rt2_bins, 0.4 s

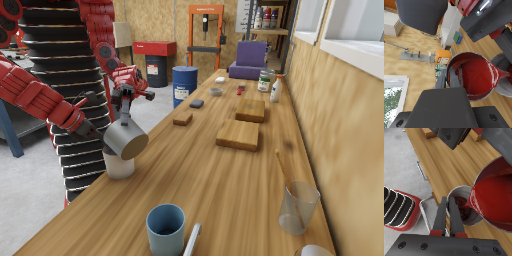R 591 113 83, -16 62 -77, 97 24 0, 6. L 688 142 190, 92 -24 -30, -35 -22 -91, 9. Camera 1225 73 442, -79 41 -45, 45 89 2

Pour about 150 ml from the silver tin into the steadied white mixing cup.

0 128 128 128 127 128 128 236 122 125 129 135 110 128 255
